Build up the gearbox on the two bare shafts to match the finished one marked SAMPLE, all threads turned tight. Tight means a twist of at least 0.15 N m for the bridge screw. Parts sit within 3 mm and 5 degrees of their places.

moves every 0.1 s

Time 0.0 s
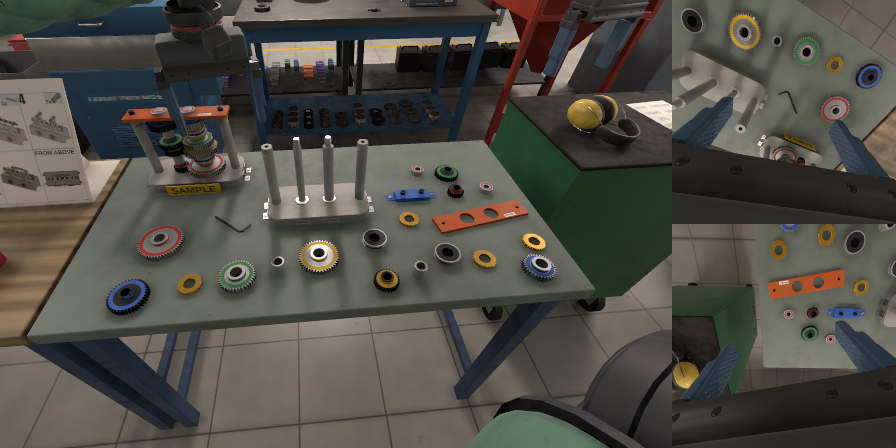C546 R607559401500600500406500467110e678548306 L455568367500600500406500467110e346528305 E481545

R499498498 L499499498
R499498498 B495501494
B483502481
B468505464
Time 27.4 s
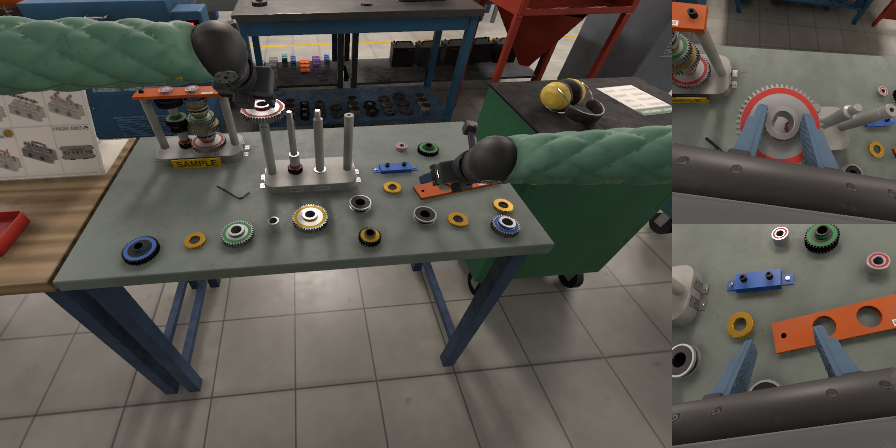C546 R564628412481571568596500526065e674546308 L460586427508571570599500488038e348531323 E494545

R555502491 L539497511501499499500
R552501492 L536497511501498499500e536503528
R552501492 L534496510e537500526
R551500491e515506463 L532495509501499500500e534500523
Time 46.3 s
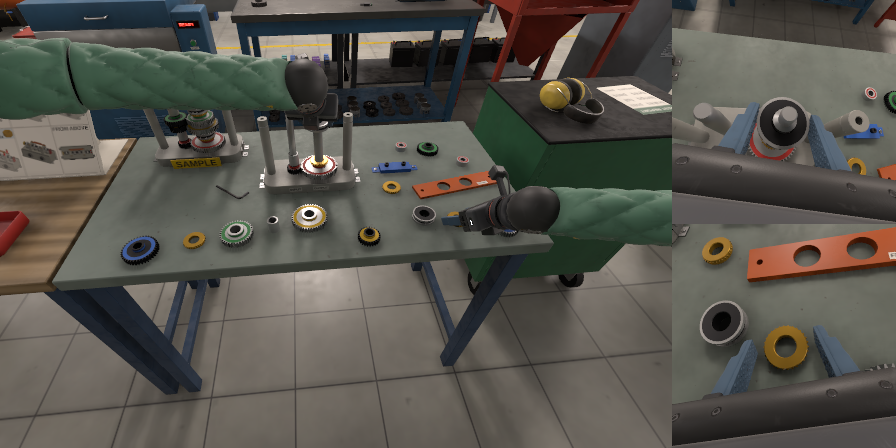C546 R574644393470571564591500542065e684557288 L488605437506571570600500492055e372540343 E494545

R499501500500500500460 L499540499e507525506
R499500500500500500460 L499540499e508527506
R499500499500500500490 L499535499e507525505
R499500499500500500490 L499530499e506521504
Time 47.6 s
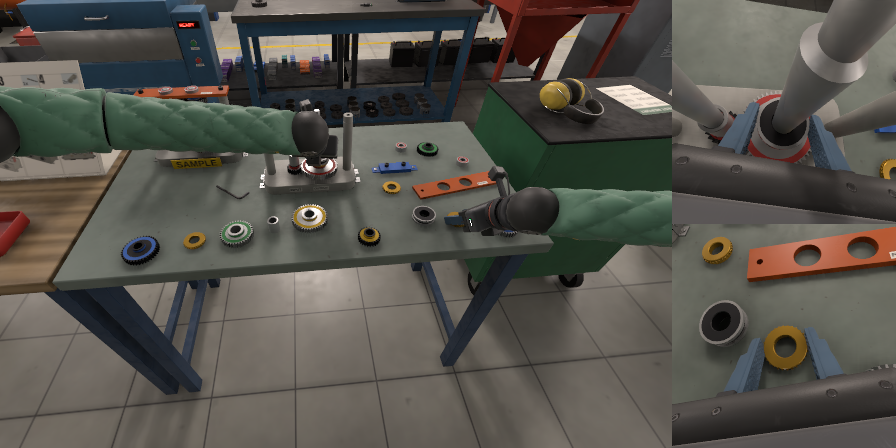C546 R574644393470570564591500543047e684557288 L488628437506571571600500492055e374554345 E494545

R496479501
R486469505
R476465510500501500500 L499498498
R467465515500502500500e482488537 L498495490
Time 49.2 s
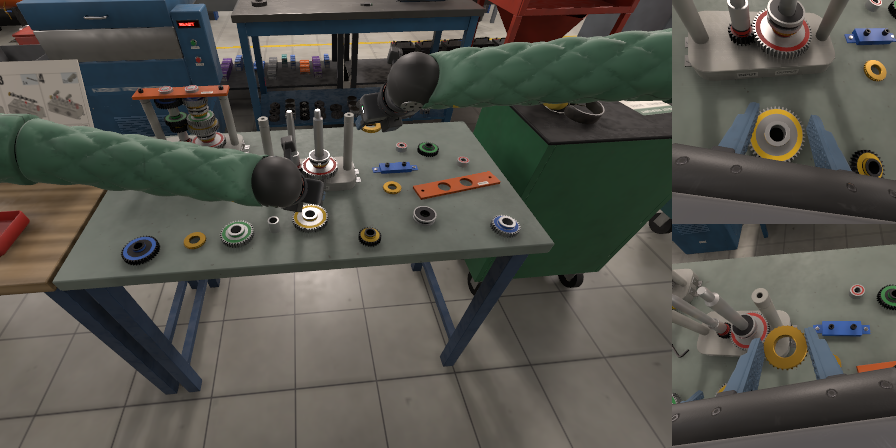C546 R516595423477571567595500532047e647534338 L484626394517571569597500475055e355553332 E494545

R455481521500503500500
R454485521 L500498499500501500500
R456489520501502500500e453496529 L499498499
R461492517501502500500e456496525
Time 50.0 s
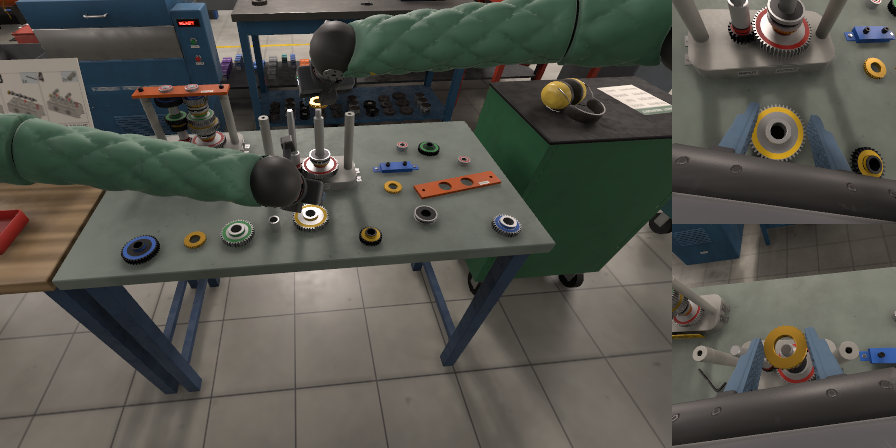C546 R488589436481571568596500526047e617528356 L484626393518571568597500474055e355553332 E494545

R499498500
hold
hold
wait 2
L501499499
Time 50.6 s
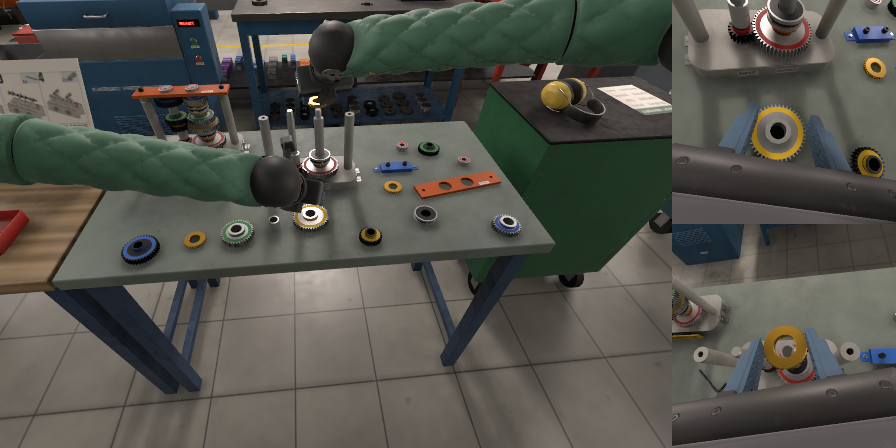C546 R488589436481571568596500526047e616528357 L484626393518571568597500474055e355553332 E494545

R501499498 L502499499
hold
R501498499
hold
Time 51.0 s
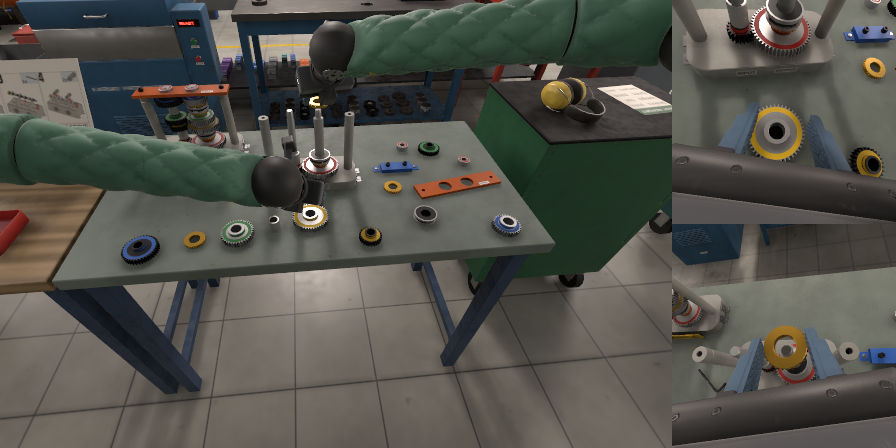C546 R489589436481571568596500526047e616529357 L484626393518571568597500474055e356553332 E494545

hold
R500505498 L500506499e503504503
R500513498e496509504 L500514499e504510503
R500518499e495506504 L500520499e504516503
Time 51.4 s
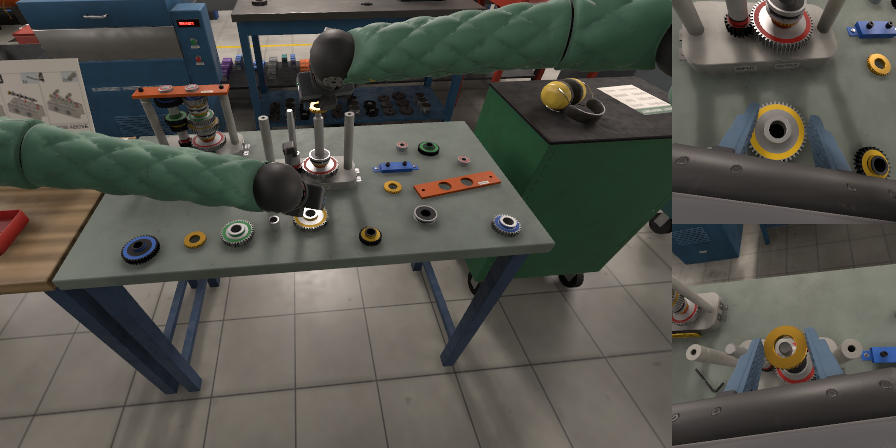C546 R489593436481571568596500526047e616530357 L484630394518571568597500474055e356555332 E494545

R499519499e495515505 L500522499e504517501
R499521498e495521506 L500520499e504516502
R500527498e495522506 L500515499e503513502
R501534499e494524506 L500509499e502509501
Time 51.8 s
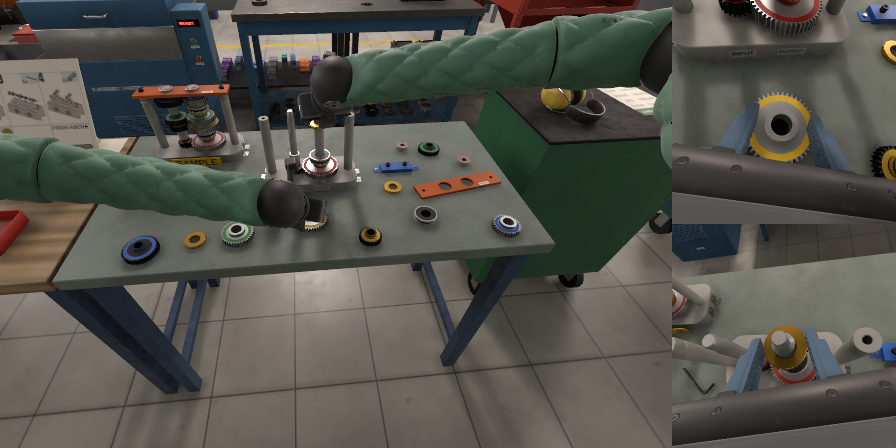C546 R488604436481571568596500526047e615535358 L485639393518571568597500474055e357560333 E494545

R501541499e492529507 L500506499500500500460
R501541499e493527506 L500502499500500500460
R501536499e494526505 L501500499500500500460
R501525498e494519504 L501498499500500500490
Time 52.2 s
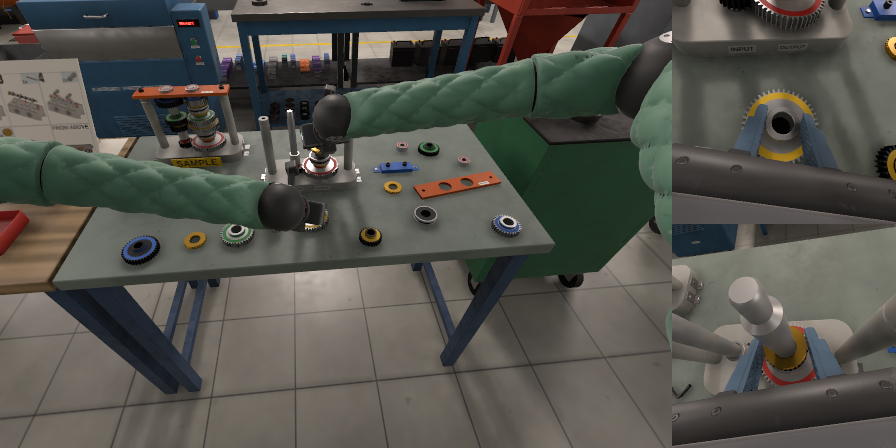C546 R488622436481571568596500527047e614546360 L485640393518571568597500474038e357562333 E494545

R501516498 L501498499500500500490
R500506499 L500498499500500500490
hold
hold
hold
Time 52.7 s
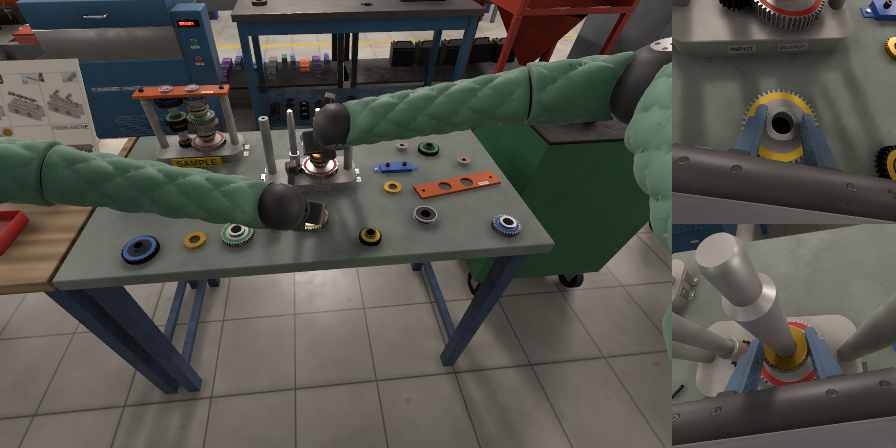C546 R488624436481570568596500526047e614548361 L485640394518571568597500474038e357562333 E494545

R501500499
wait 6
R501500499500500500512 L500497498
hold
hold
hold
R500499499
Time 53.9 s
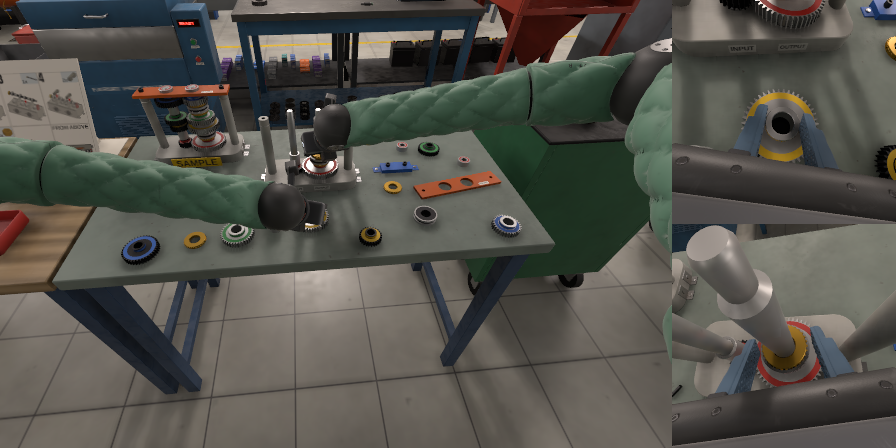C546 R489625436481571568596500526059e614548360 L484640393518571568597500474038e357562333 E494545

hold
hold
hold
R501496494
R504492486
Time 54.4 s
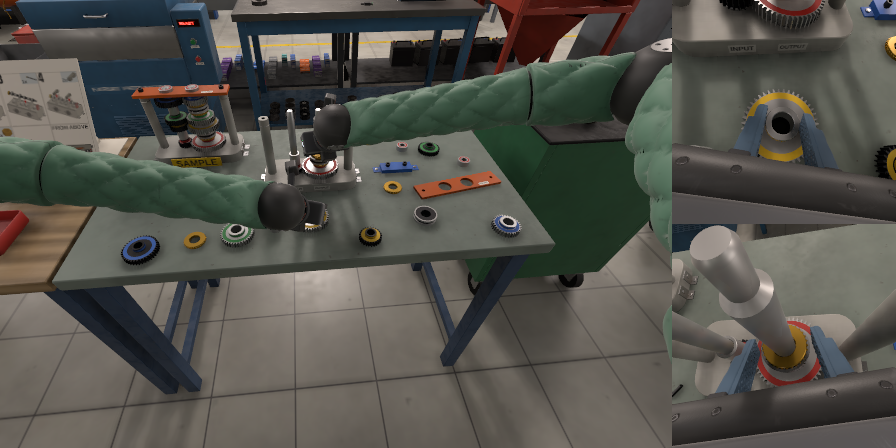C546 R489624435481571568596500527059e614548360 L484640393518571568597500474038e357561333 E494545

R507490478e509496496
R510490471
R513493465500498500500
R519498461499497500500e523503488
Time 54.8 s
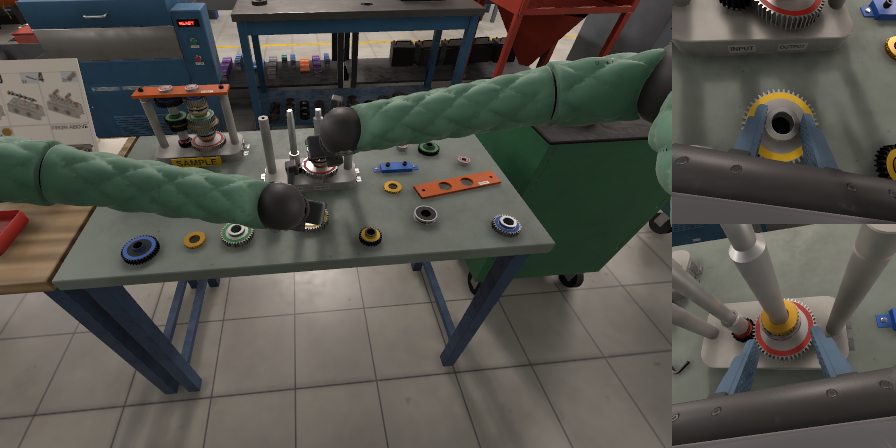C546 R493620423480570568596500528059e622546356 L485640393518571568597500474038e357561333 E494545

R523502458499496500485e527504485
R526504456500495500500e530506482
R526505456500495500500e529507481
R525506455500495500500e529507480 L500498499
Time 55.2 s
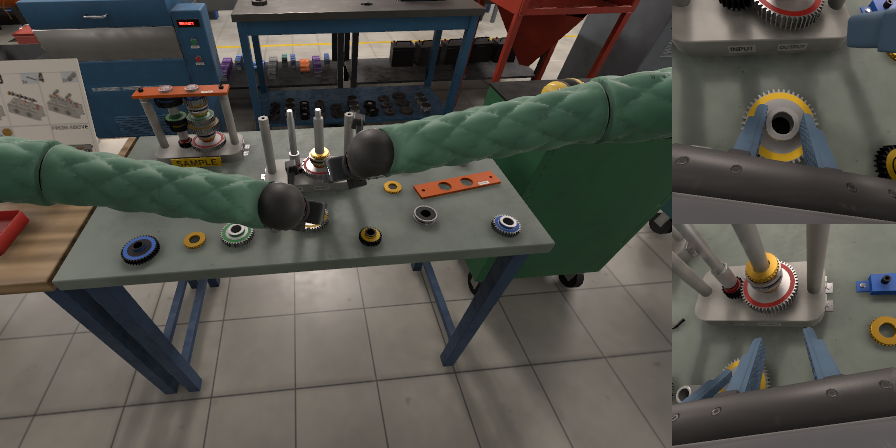C546 R503622405476571567594500534044e636547348 L484640393518571568597500474038e357561333 E494545

R524506455500496500500e530508479
R524505456500496500500e529506478
R523505459500496500500e527505478 L499495499
R519503466500496500500e522507480 L500490499
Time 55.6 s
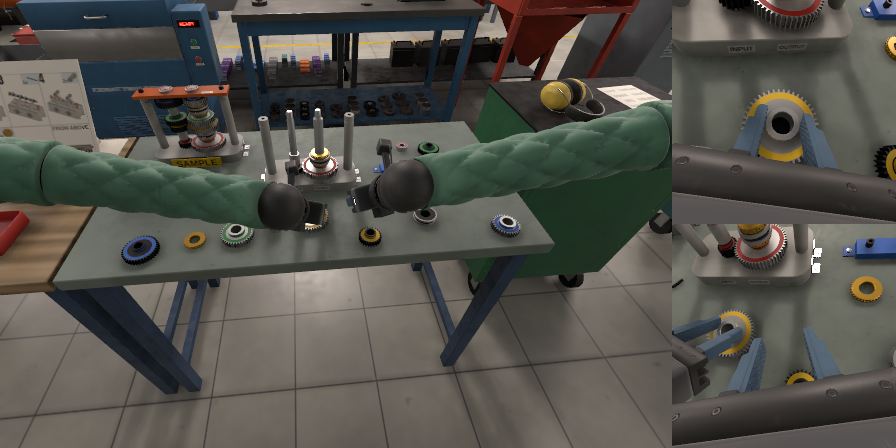C546 R514625387472570565592500540044e649549338 L484640394518571568597500474038e357562333 E494545

R515503472499497499500e518507484 L500483499
R510501480499498499500e510504490 L500476500
R505499489500499500500e505500495 L499469503
R501500495e501502499 L500467506500498500500
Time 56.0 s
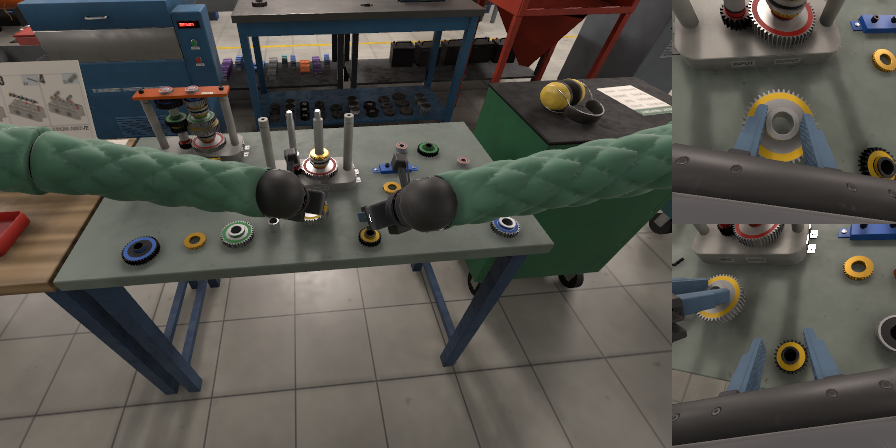C546 R519626378470571564590500543044e655551332 L484631395518571568597500474038e356556333 E494545

L501465510
L502465512501498499500
L502465512501497499500e507482504
L502464512e508480504
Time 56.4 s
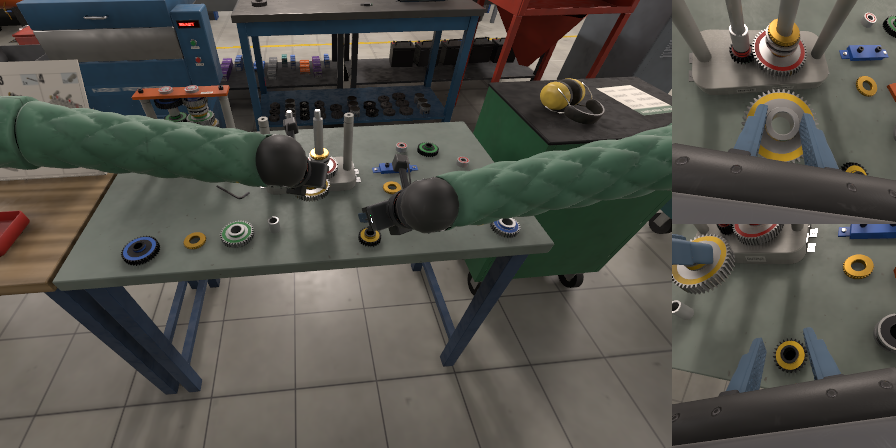C546 R519627378470571564590500543044e655551332 L485619399516571569597500477038e358548334 E494545

L502463512500498500500e506481503
L501465511500498500500e508483503
L502465512501497500500e508484504
L502467512e509487504
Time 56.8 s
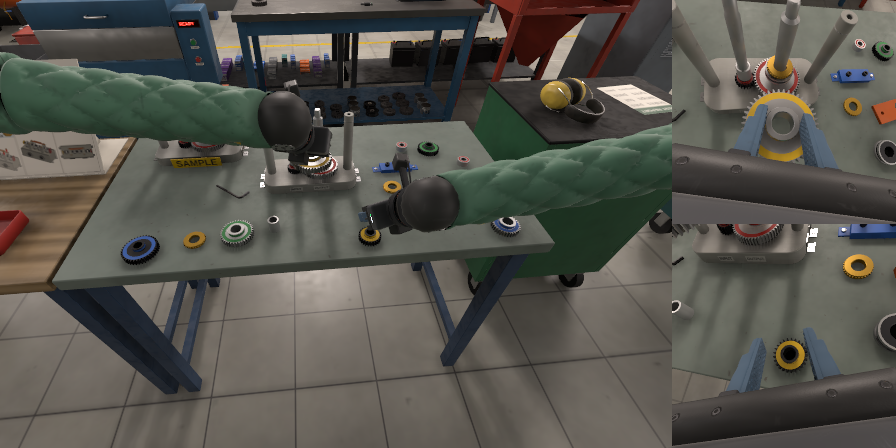C546 R519626378470571564590500543044e655551332 L486603405513571569598500481038e360538335 E494545

L502465515501498500500e509485504
L501468516501497500500e509486504
L501471520501497500500e510489505
L501474524501497500500e513493507
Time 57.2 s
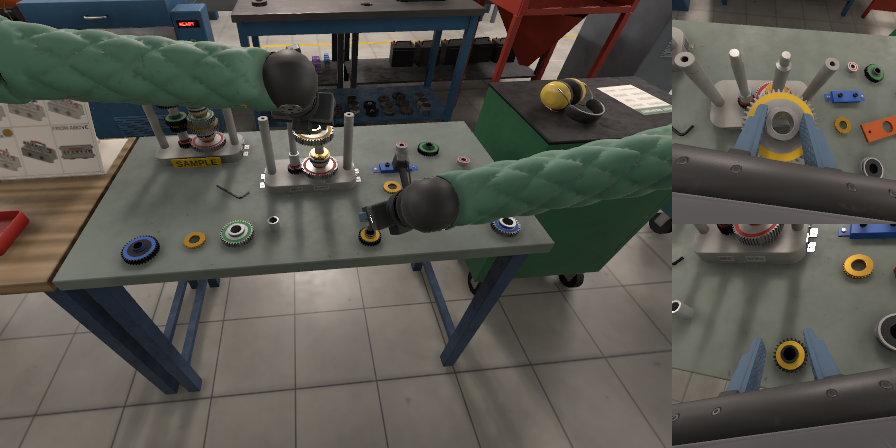C546 R519626378470571564590500543044e655551332 L487591413510571570599500485038e363531336 E494545

L501478528501497499500e514495508
L500484529500497499500e515498509
L500489528500498500500e516501510
L500493525501498500500e515504510
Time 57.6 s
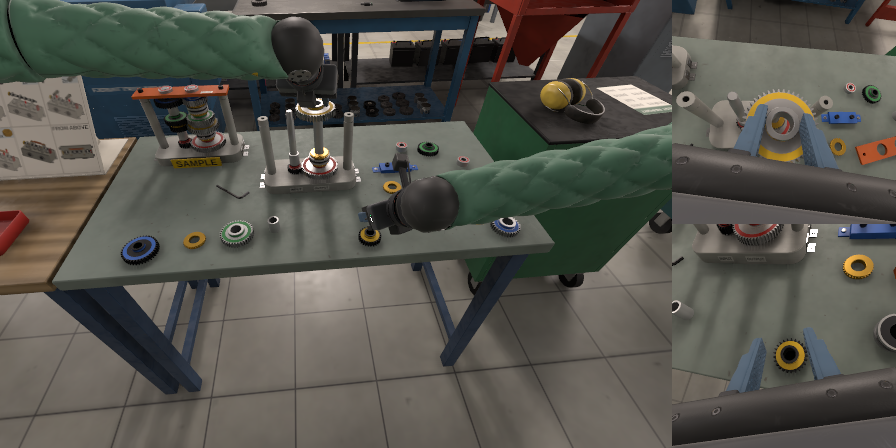C546 R519626378470571564590500543044e655551332 L488584426508571570599500489038e368529338 E494545

L499497522501498500500e513506509
L499499517e512506508
L499499512501499500500
L499498508
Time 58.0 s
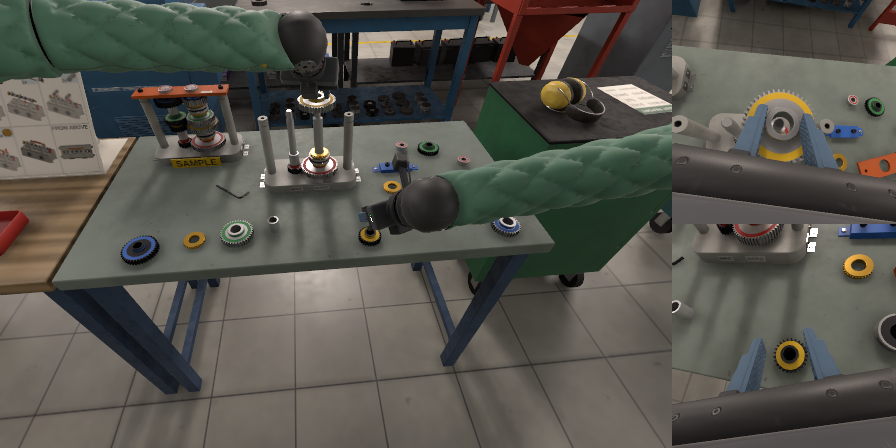C546 R519626378470571564590500543044e655551331 L488585435506571570600500491038e372529340 E494545

L499498504
L499497501
hold
hold
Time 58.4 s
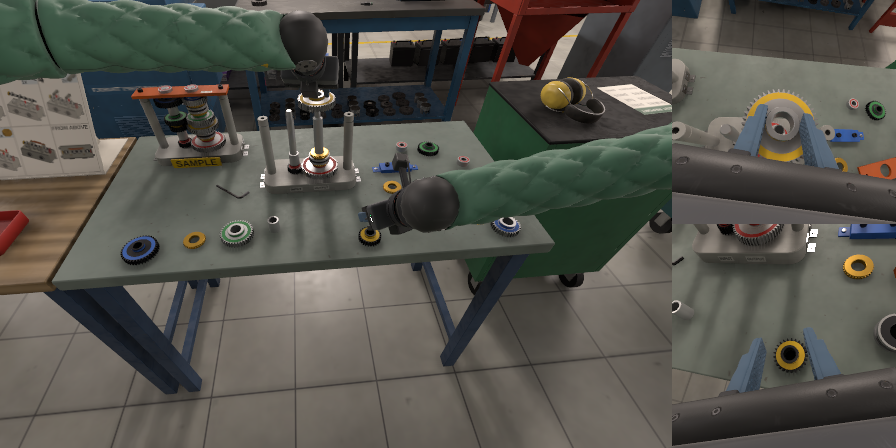C546 R519626378470571564590500543044e655551331 L488585437506571571600500492038e373530341 E494545

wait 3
R498499499 L499497497
hold
L498497498
hold
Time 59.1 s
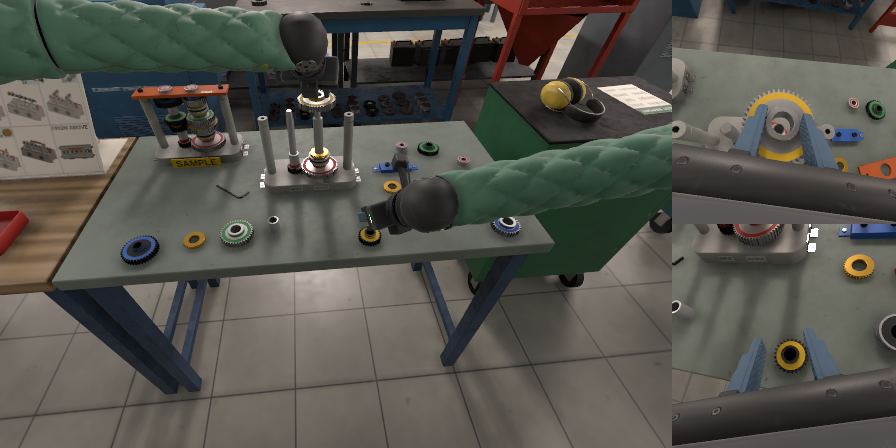C546 R519626378470571564590500543044e655551332 L488585436506571571600500492038e372530341 E494545

hold
R499506498 L500504498
R499514499 L500511498
R498520499e494510507 L500515498
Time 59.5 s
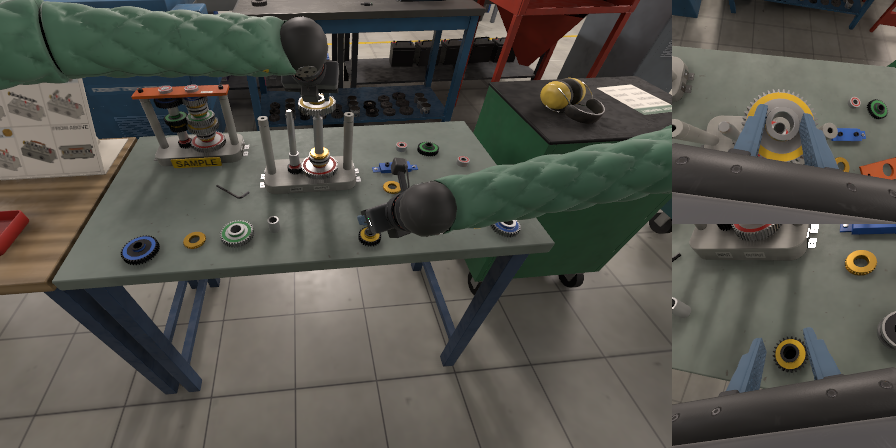C546 R519630378470571564590500543044e655553332 L488588436506571571600500492038e373532342 E494545

R498521499 L499516499e505512505
R498519499 L499519498e505513505
R499515499 L499522498e504517505
R500509499 L499532498500500500500e505523506
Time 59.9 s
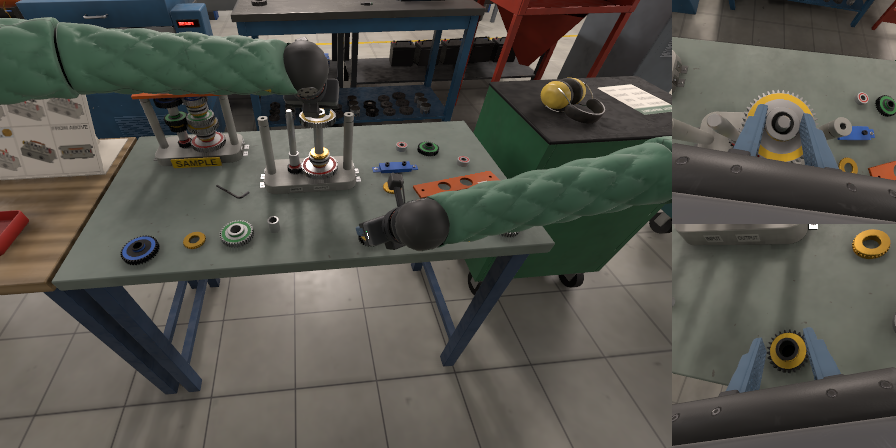C546 R518638378470571564590500543044e653557334 L488597436506571571600500492038e373536342 E494545

R499505499500500500460 L499539498e505526506
R499502499500500500460 L499539498e506527506
R499500499500500500460 L499532498e506523505
R499498498500500500474 L499521498e505518504
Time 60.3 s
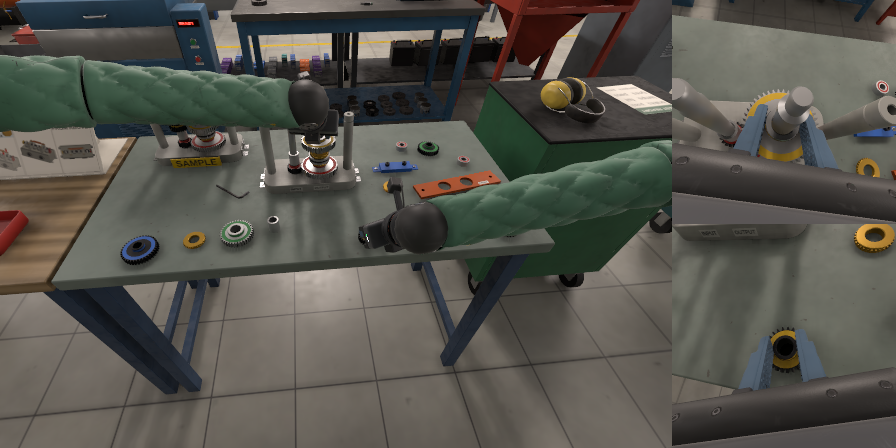C546 R518640378469571564590501543026e653558334 L488614436506571570600500492038e374545344 E494545

L499513498e504513503
L499503499e505507503
Le503505502
L499498498
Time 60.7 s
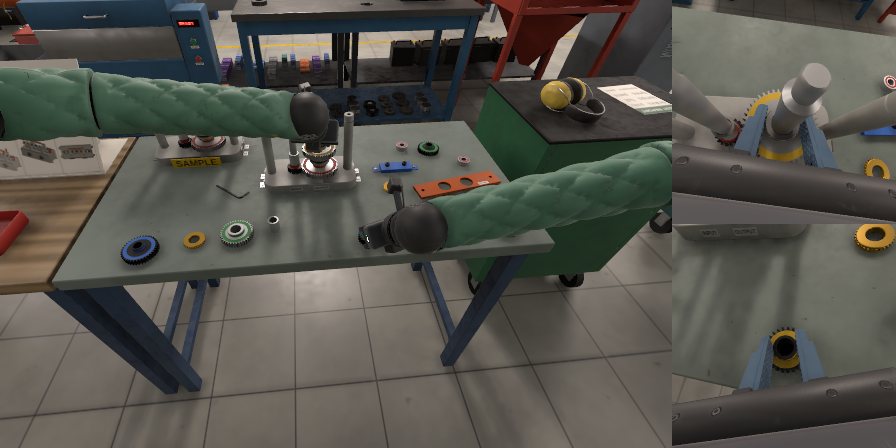C546 R518640378469571564590501543026e653558334 L488619436506571570600500492038e374548344 E494545

hold
hold
hold
L499499499500500500511
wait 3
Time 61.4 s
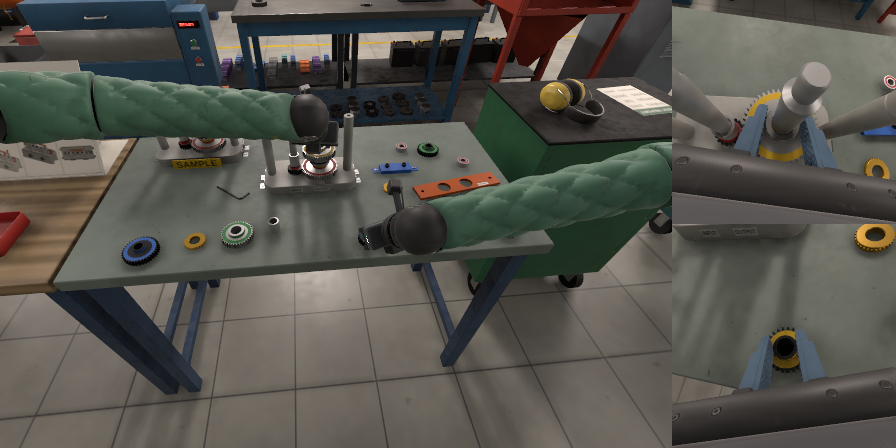C546 R518641378469571564590501543026e652559334 L488619436506571570600500492038e374549344 E494545

hold
hold
R500495499
R500489499
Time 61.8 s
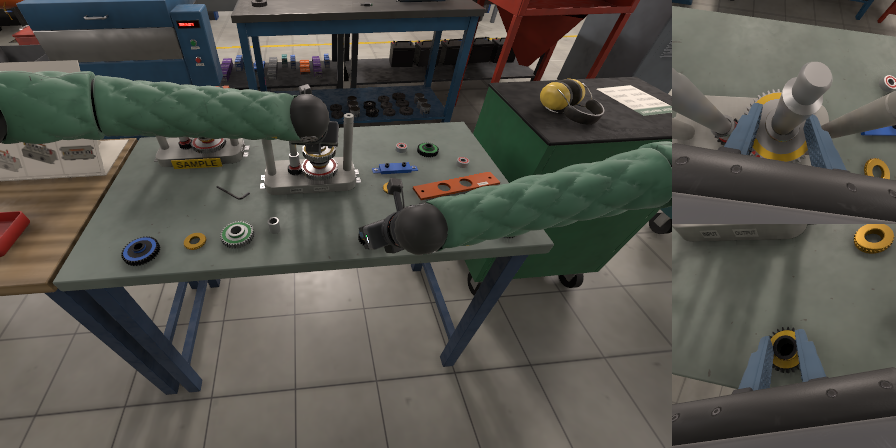C546 R518640378469571564590501543026e653559334 L488619436506571570600500492049e374549344 E494545

R498482501 L498496494
R495475503 L498493486
R490471509 L496490478e493497496
R485471515501502499500 L493490471e488496493
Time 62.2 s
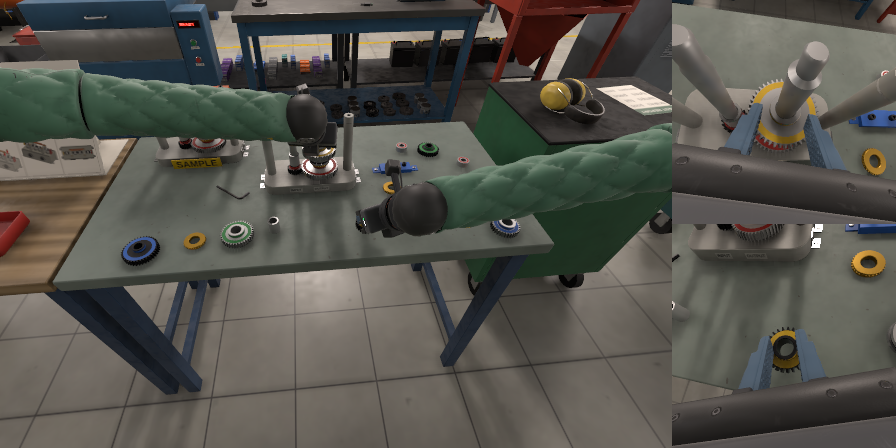C546 R515629381470571564591501542026e652553335 L487616430506571571600500492049e371547343 E494545

R482473520 L485494467500501500500e482498489
R479473521500502500500 L475500465500503500500e471502482
R480473522500502500500 L469504465500504500507e467505478
R480474521500502500500 L466507464500504500500e463506474
